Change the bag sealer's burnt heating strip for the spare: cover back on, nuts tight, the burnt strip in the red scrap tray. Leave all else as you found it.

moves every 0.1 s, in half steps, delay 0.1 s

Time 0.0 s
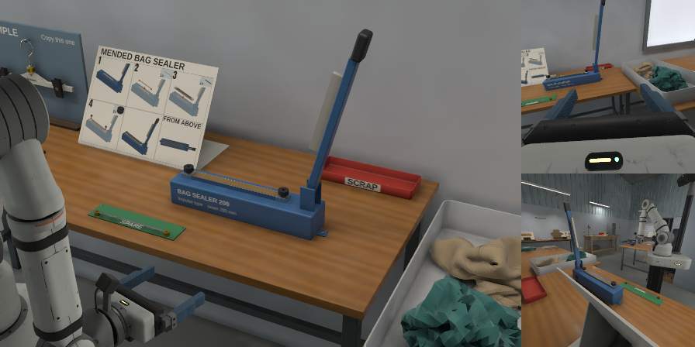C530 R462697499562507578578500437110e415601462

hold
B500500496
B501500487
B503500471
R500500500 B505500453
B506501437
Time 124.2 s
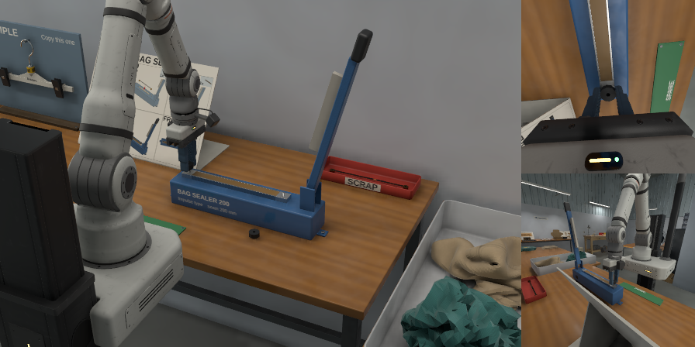C530 R450729660500600500454500411025e435594610

R499506499
hold
hold
hold
R499502499500508500500
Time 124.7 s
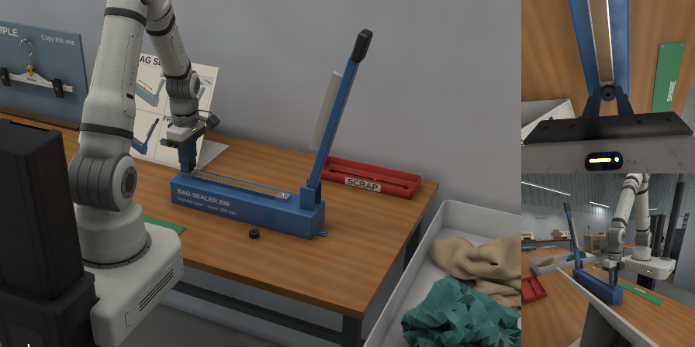C530 R450730660500600500454500411025e435594611

R500502500500548500500
R500502500500592500500
R500502500500618500500
R500502500500624497500
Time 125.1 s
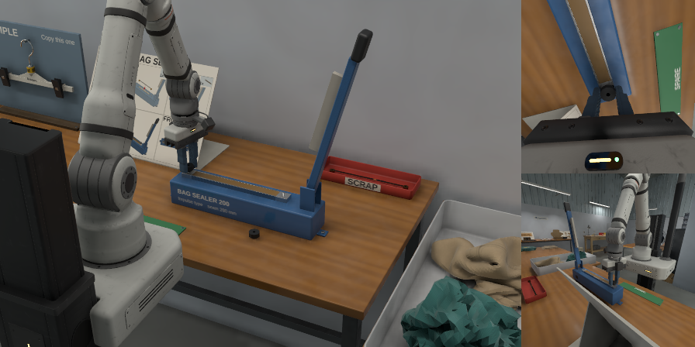C530 R450730660500600500422500437025e435594611

R500502500500626497500
R500502500499626499500
R499502499500624500500
R499502499501624499500
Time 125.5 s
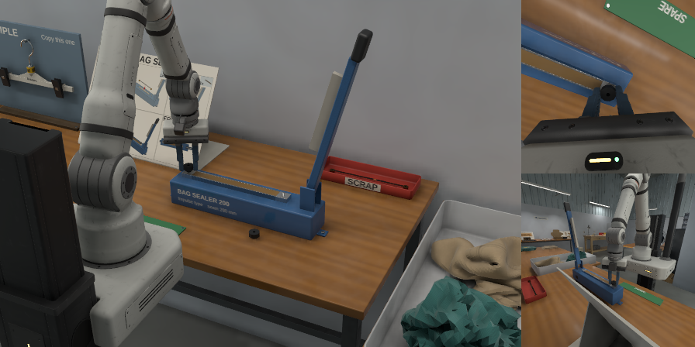C530 R450730660500600500402500518025e435595611

R499502499500626497500
R499502499499626499500
R499502499499624499500
R499502499499624499500
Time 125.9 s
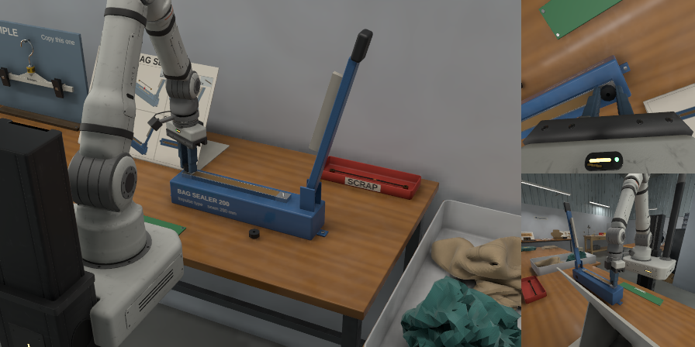C530 R450730660500600500450500587025e435594611

R499502499499624499500
R499502499499624499500
R499502499499624499500
R497502500499626499500
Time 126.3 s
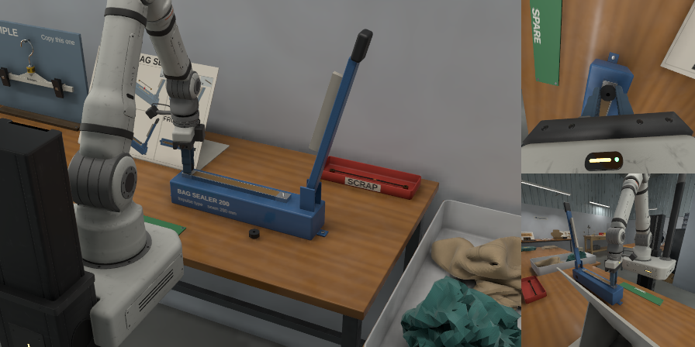C530 R450730660500600500533500594025e435594611

R497502500499626499500
R499502501499624499500
R499502501500624500500
R499502501500616500500
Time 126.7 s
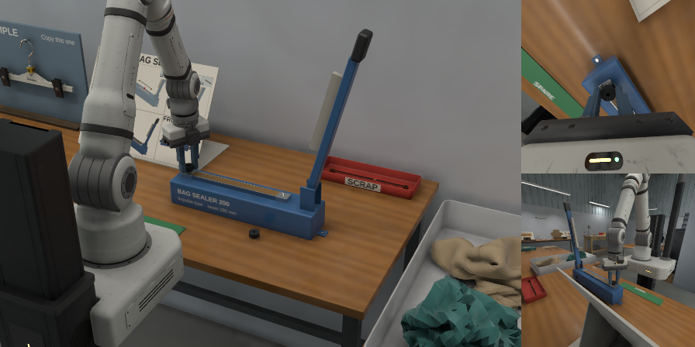C530 R450730660500600500593500536025e435595611

R499500501500576500500
R500500500500532500500
hold
hold
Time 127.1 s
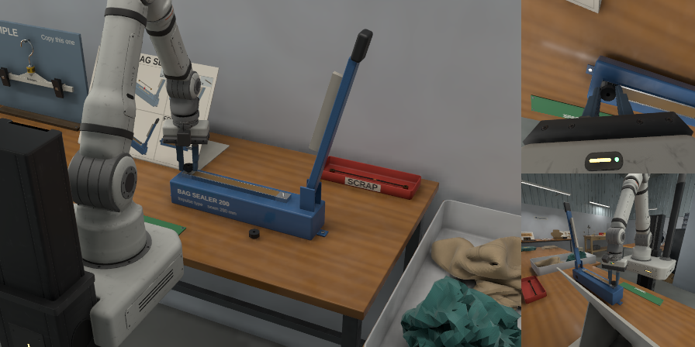C530 R450730660500600500600500492025e435595611

R500500500500498500510
R500500500500490500508
R500500500500450500500
R500500500500406500500
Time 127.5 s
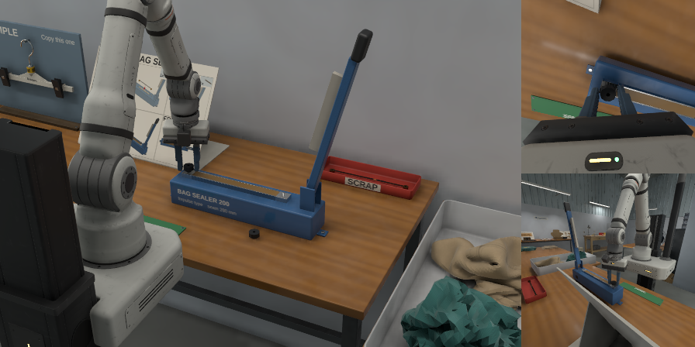C530 R450730660500600500600500497035e435595611

R500500500501378501500
R500500500501372501500
R500498500501370501500
R499498499500370500500
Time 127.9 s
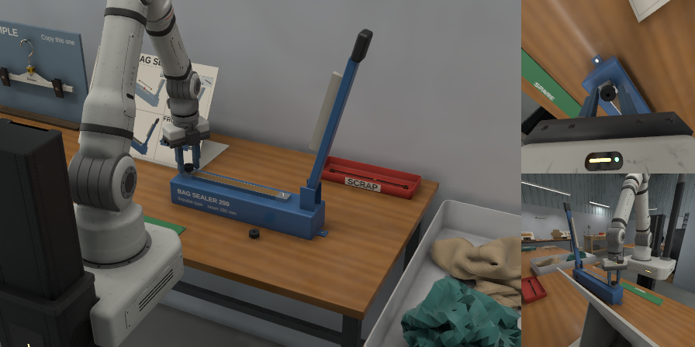C530 R450730660500600500570500571033e435594611

R499500499499370501500
R500500500499372501500
R500500500500372503500
R500500500501372501500
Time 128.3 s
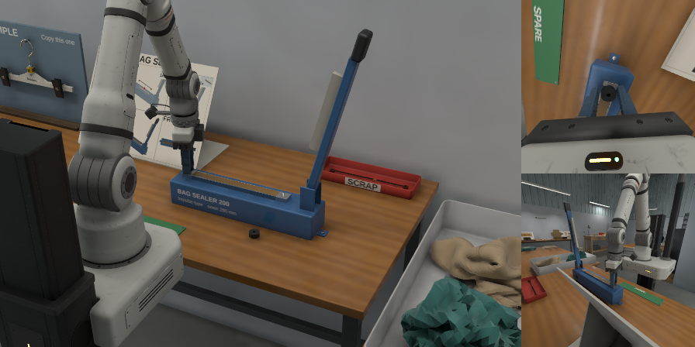C530 R450730660500600500488500599033e435595611

R500500500501370501500
R500500500500370500500
R500500500499370501500
R500500500499372501500
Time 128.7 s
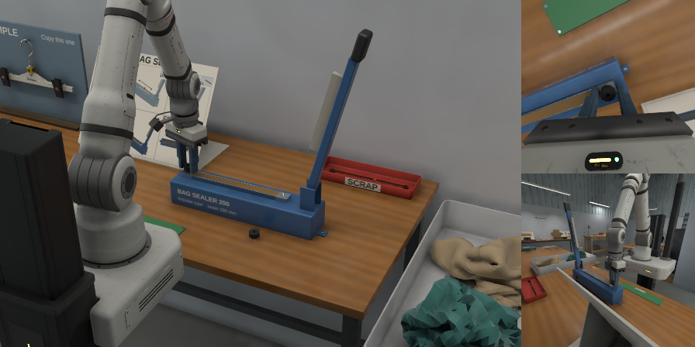C530 R450730660500600500415500552033e435595611

R500500500501372501500
R500498500501370501500
R500498500500370500500
R500500500500370500500
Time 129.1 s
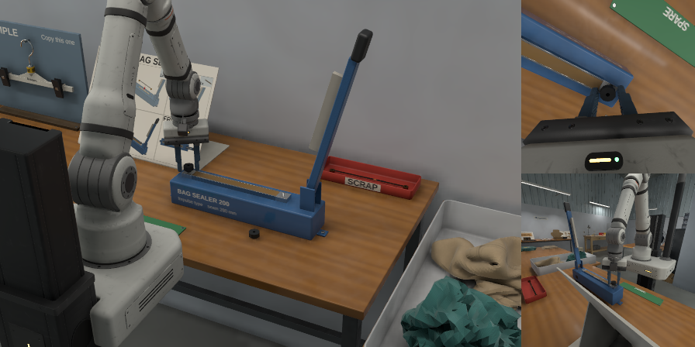C530 R450730660500600500406500466033e435594611

R500500500499372501500
R501500499500372503500
R500500500501370501500
R500500500501370501500
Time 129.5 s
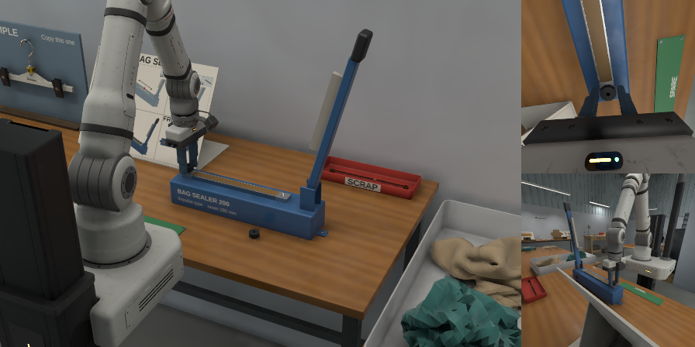C530 R450730660500600500468500405033e435595611

R499498499500370500500
R500500500500372500500
R500500500501372501500
R500500500500380503500
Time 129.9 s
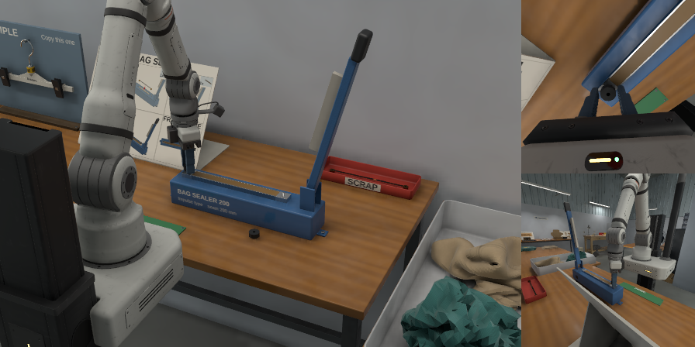C530 R450730660500600500554500416033e435595611

R500498500499420501500
R500500500500466500500
hold
hold
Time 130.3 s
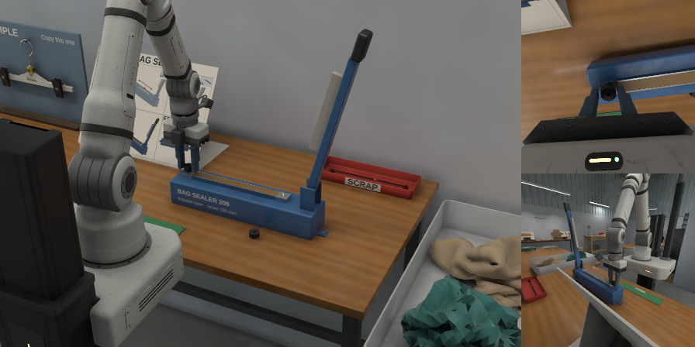C530 R450730661500600500587500450033e435595611

hold
R500500500500500500484
hold
hold
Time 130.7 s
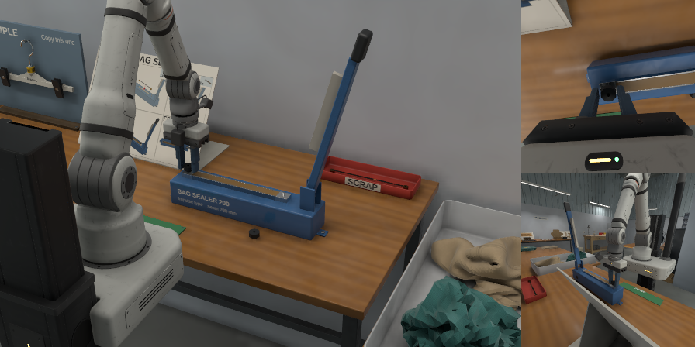C530 R450730660500600500586500450027e435595611

hold
R500498500500528500500
R500500500500576500500
R500500500499614499500
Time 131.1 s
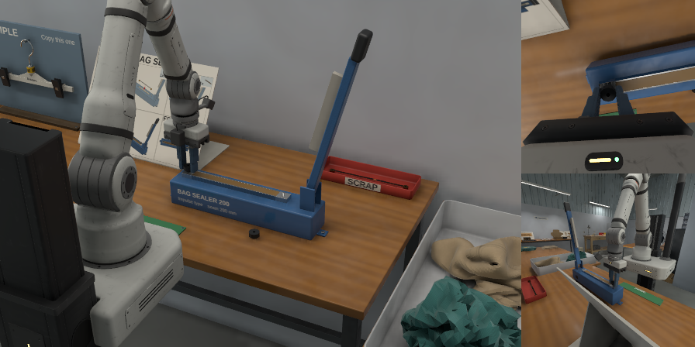C530 R450730660500600500573500432026e435595611

R500500500499626499500
R500500500499628499500
R500500500499628499500
R500500500499630499500
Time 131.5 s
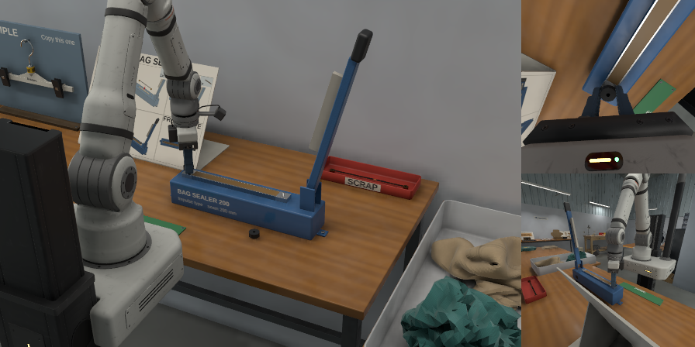C530 R450730660499600501494501400026e435595611

R500500500497630497500
R500500500497630497500
R500500500499628499500
R500500500499630499500
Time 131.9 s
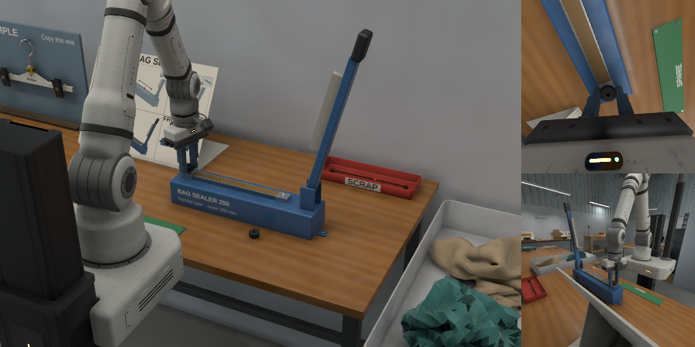C530 R450730660500600500425500434026e435595611

R500500500499630499500
R500500500499630499500
R500500500500628497500
R500500500500628497500
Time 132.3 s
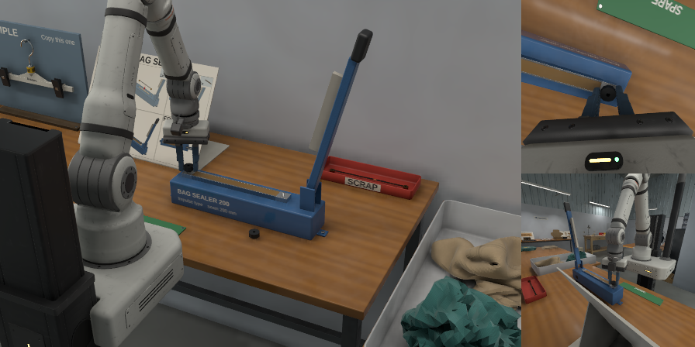C530 R450730660499600500402499518026e435595611

R500500500500630497500
R500500500500630497500
R500500500499630499500
R500500500499628499500
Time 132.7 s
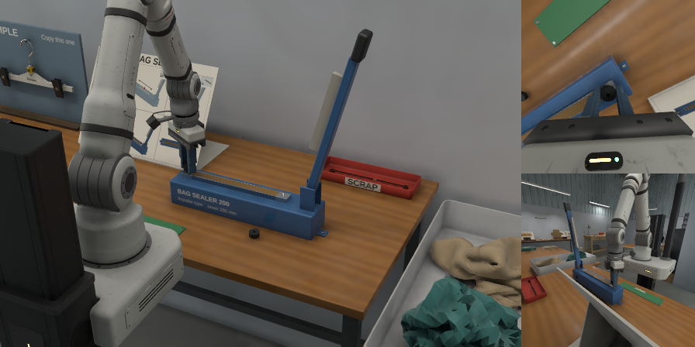C530 R450730660500600500463499593026e435595611

R500500500499628499500
R500500500499630499500
R500500500499630499500
R500500500499630499500
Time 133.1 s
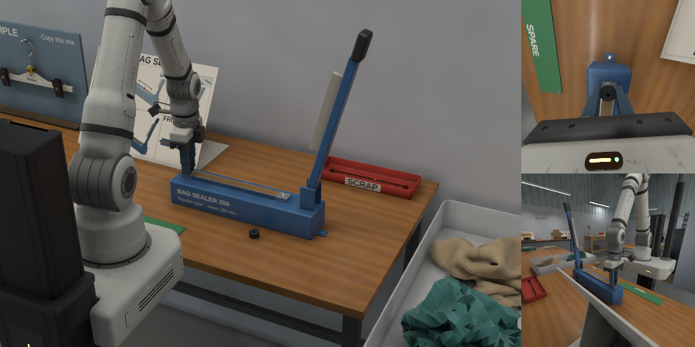C530 R450730660500600501549500587026e435595611

R500500500499628499500
R500500500499630499500
R500500500499630499500
R500500500499602499500
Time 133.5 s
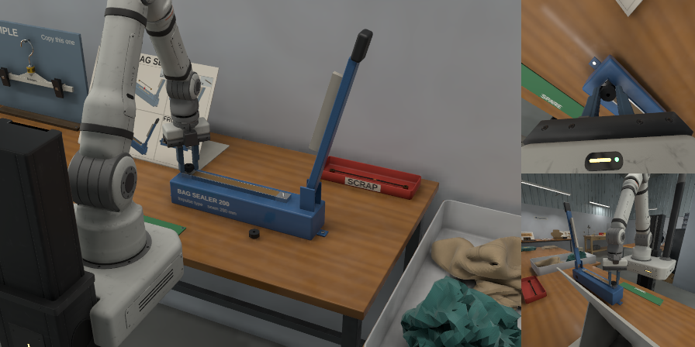C530 R450730660500600501599500516026e435595611

R500500500499554499500
hold
hold
hold
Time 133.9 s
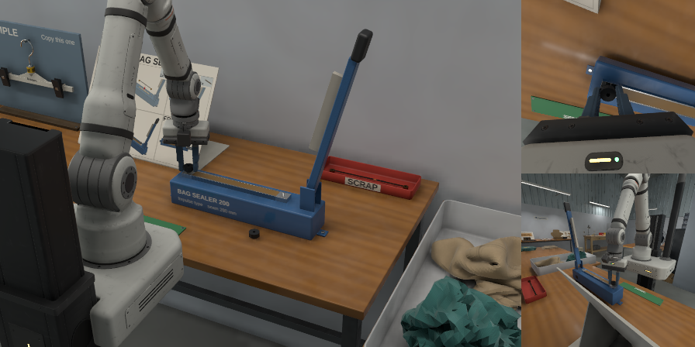C530 R450730660500600500600500492026e435595611

R500500500500500500510
R500500500500490500507
R500500500500450500500
R499500499500404500500
R499500499500378500500
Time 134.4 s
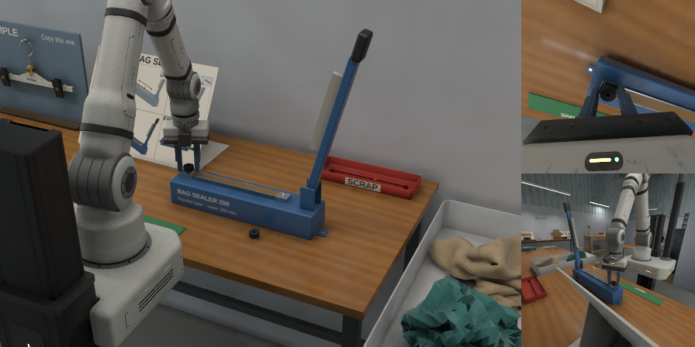C530 R450730660500600500599500514033e435595611

R500498500500372500500
R500498500500372503500
R500500500500372503500
R501500499499372501500
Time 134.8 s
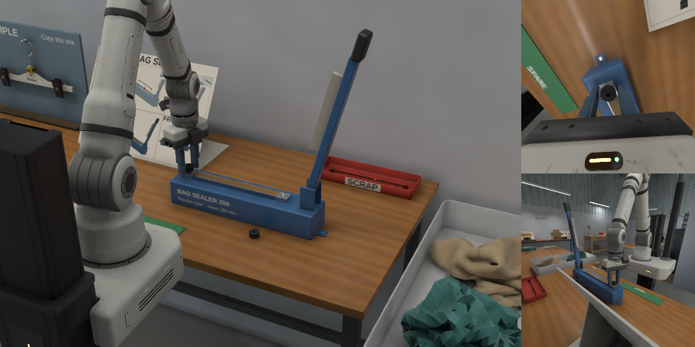C530 R450730660500600500552500585033e435595611

R500500500500370500500
R500500500501370501500
R500500500500370503500
R500500500499372501500
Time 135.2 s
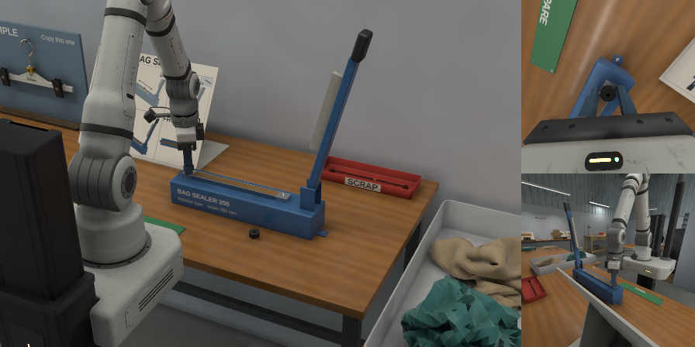C530 R450730660500600500466500594033e435595611

R500500500499372501500
R500500500501370501500
R501498499501370501500
R500498500501370501500
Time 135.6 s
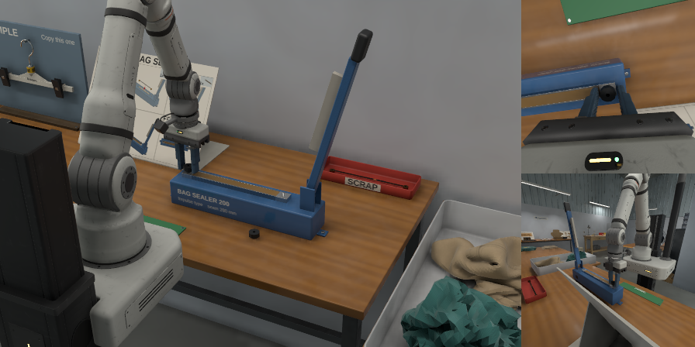C530 R450730660500600500405500532033e435595611

R500500500499372501500
R500500500499372501500
R500500500500370500500
R499498499501370501500
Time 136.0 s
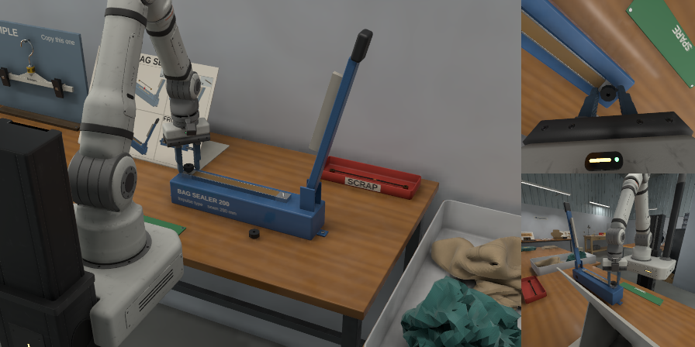C530 R450730660500600500416500446033e435595611

R499500499500370503500
R500500500500372503500
R501500501501372501500
R500500500501372501500
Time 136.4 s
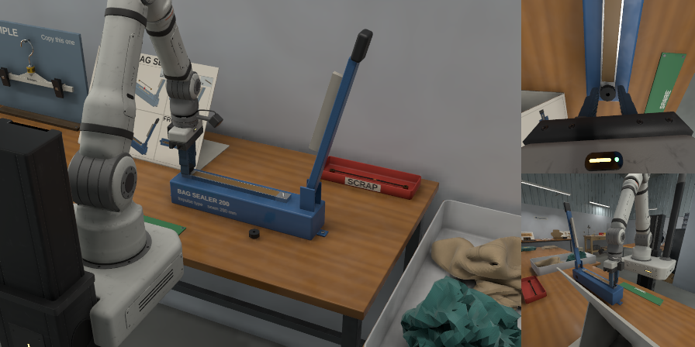C530 R450730660499600500490500400033e435595611

R501500499500370500500
R500500500500370500500
R500498500501378501500
R499498499501420501500
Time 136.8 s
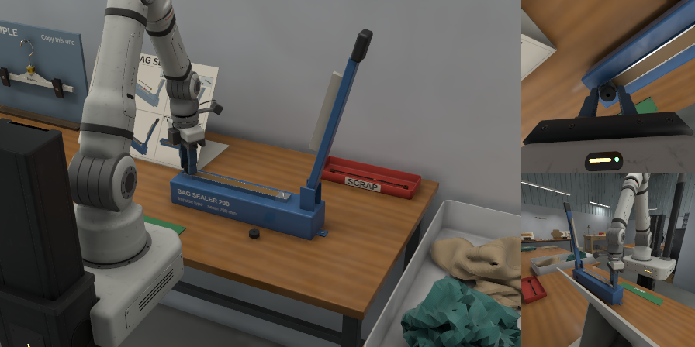C530 R450730660500600500572500430033e435595611

hold
R500500500
hold
hold
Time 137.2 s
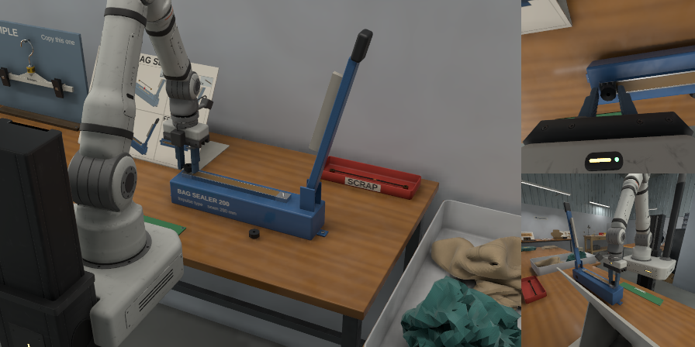C530 R450730660500600500586500449033e435595611

R500500500500500500484
hold
hold
hold
hold
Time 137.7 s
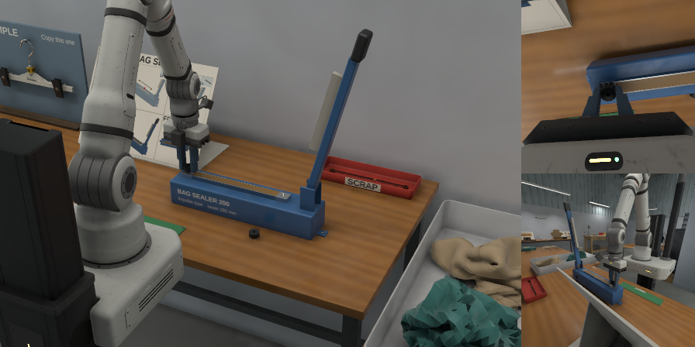C530 R450730660500600500586500449024e435595611

R500500500500500500491
R500500500500526500500
R500500500499574499500
R500500500499614499500
R500500500499628499500
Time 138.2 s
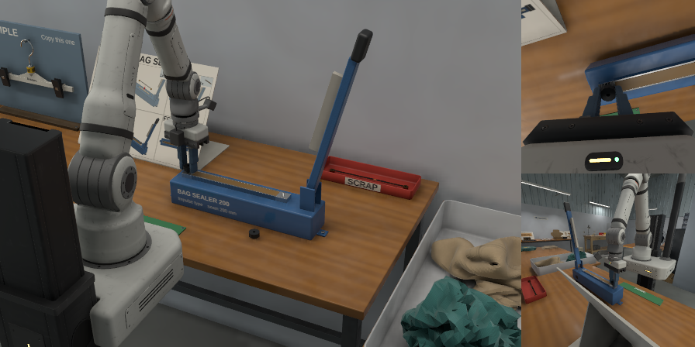C530 R450730660500600500566500425024e435595611

R500500500499628499500
R500500500497628497500
R500500500497630497500
R500500500497630497500
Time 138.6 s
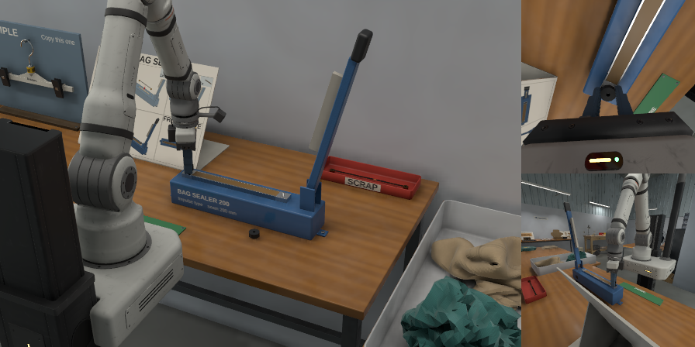C530 R450730660500600501494501400024e435595611

R500500500499630499500
R500500500499628499500
R500500500499628499500
R500500500499630499500
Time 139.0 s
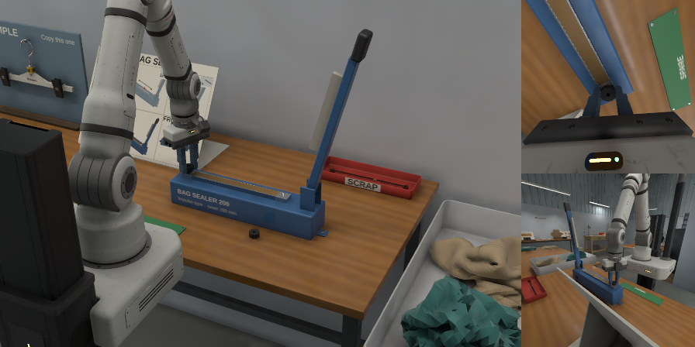C530 R450730660500600501412500452024e435595611

R500500500499630499500
R500500500497630497500
R500500500497628497500
R500500500499628499500
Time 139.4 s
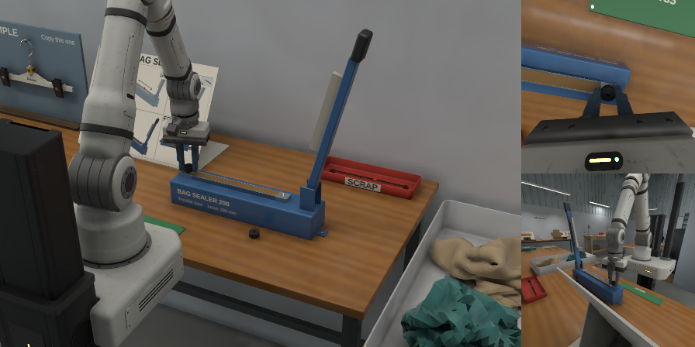C530 R450730660500600500408500539024e435595611

R500500500499630499500
R500500500499630499500
R500500500497630497500
R500500500497628497500
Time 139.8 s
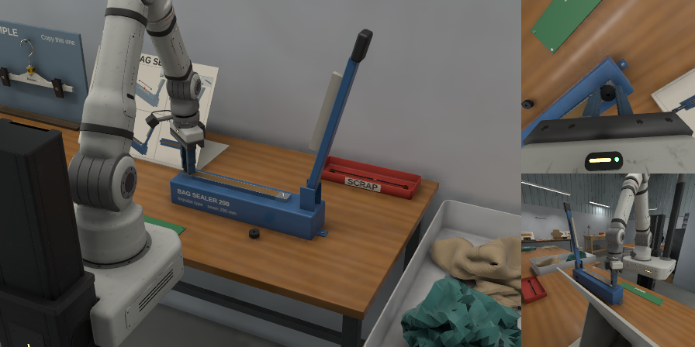C530 R450730660499600501473499596024e435595611

R500500500497628497500
R500500500497630497500
R500500500497630497500
R500500500497630497500
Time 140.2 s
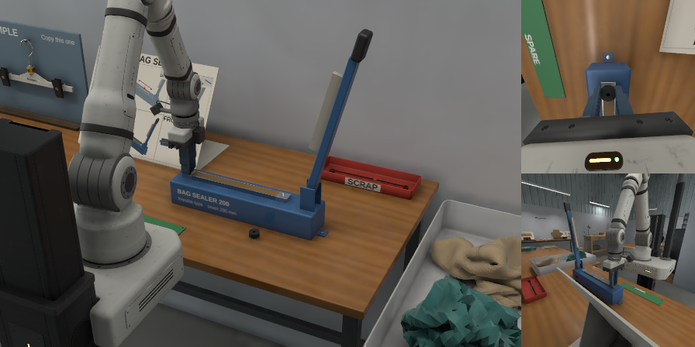C530 R450730660500600500559500581024e435595611

R500500500499628499500
R500500500499628499500
R500500500499602499500
R500500500499556499500
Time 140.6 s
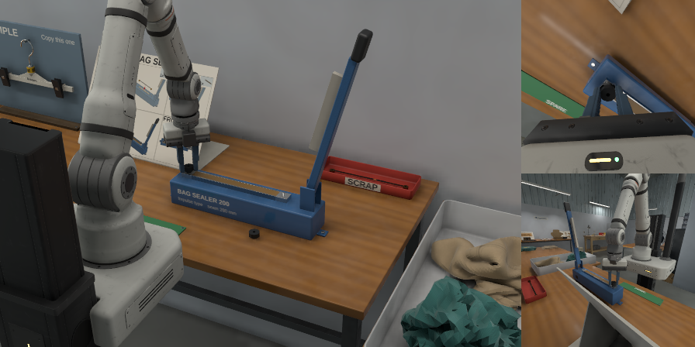C530 R450730660499600500600501506024e435595611

hold
R500500500499502499500
hold
hold
R500500500499498499510
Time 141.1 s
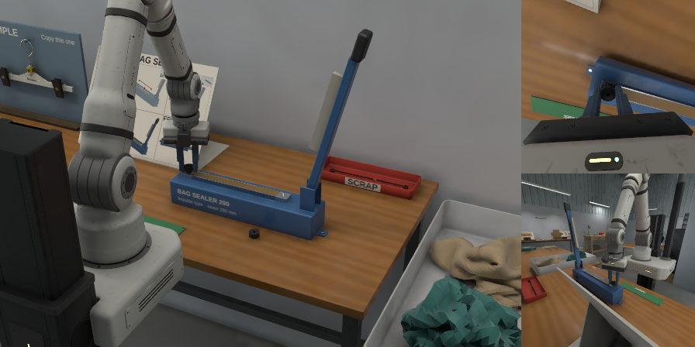C530 R450730660499600500600501492024e435595611

R500500500499490499509
R500500500499450499500
R500500500500406500500
R500500500501378501500
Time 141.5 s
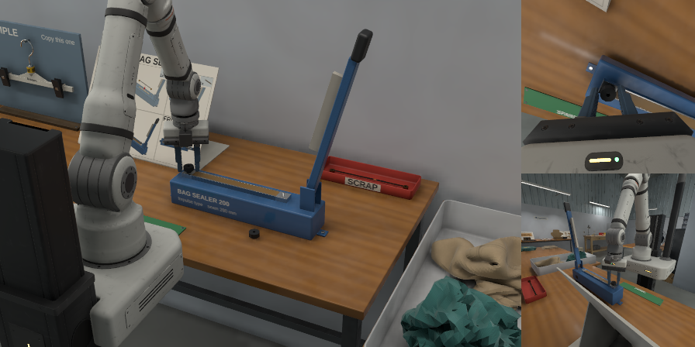C530 R450731660500600500597500524033e435595611

R500500500500372503500
R500500500500370503500
R500500500500370503500
R500500500501372501500
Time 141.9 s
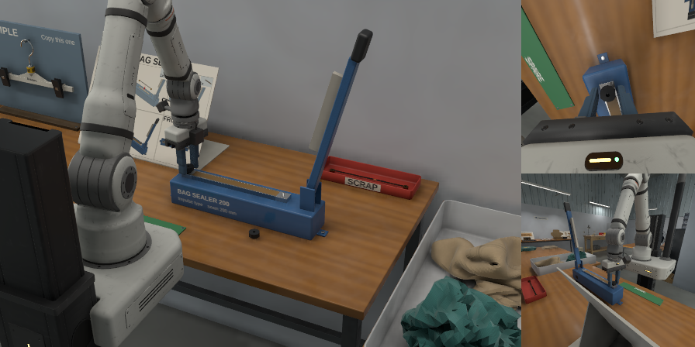C530 R450731661499600500542501591033e435595611

R501498499501372501500
R500498500500372500500
R500500500499370501500
R500500500500370503500
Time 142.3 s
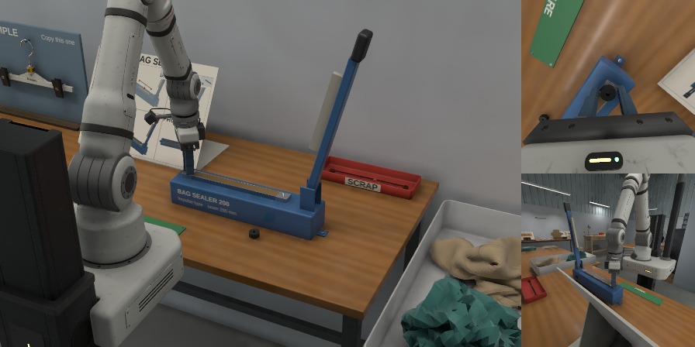C530 R450730661500600500455500589033e435595611

R500500500500370503500
R500500500501372501500
R499500499501372501500
R500500500500372503500
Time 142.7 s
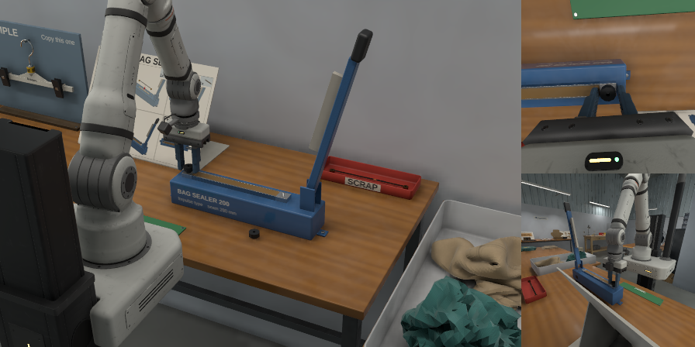C530 R450731661500600500402500521033e435595611

R501498499499370501500
R500500500500370500500
R500500500501370501500
R500500500500372503500
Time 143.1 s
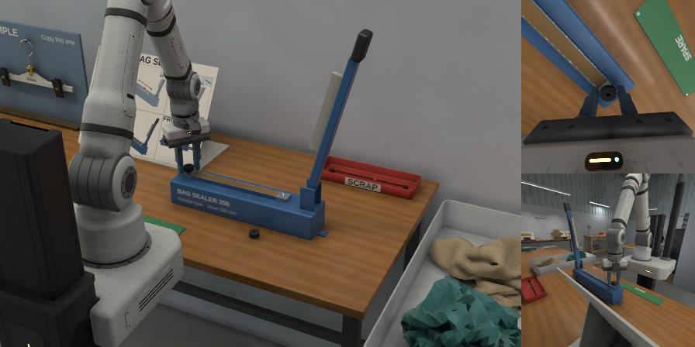C530 R450731660500600500423500436033e435595611

R500500500500372503500
R500500500501370501500
R500498500501370501500
R500498500501370501500
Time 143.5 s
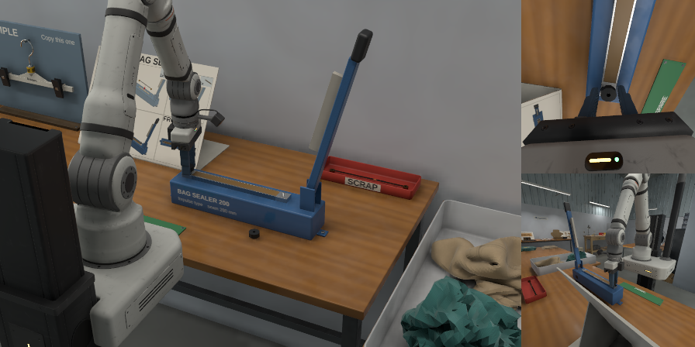C530 R450731660500600500502500400033e435595611

R500500500501372501500
R499500499501372501500
R500500500499380501500
R500500500499420501500
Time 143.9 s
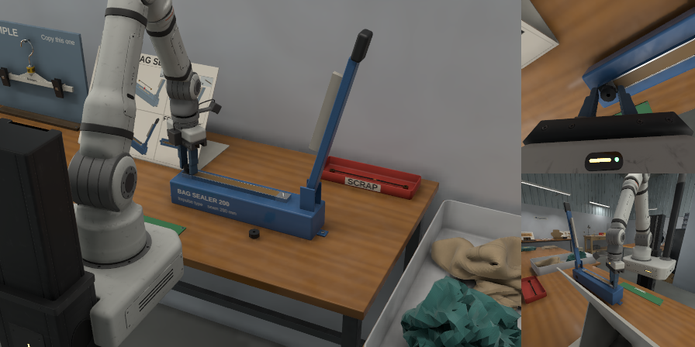C530 R450730660500600500578500437033e435595611

R500500500500466500500
hold
hold
hold
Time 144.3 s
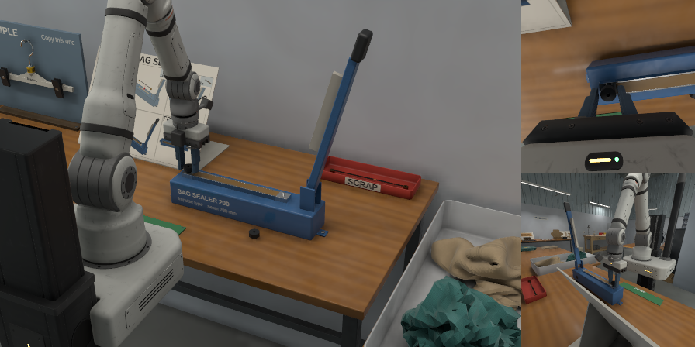C530 R450730660500600500587500450033e435595611

R500500500500500500484
hold
hold
hold
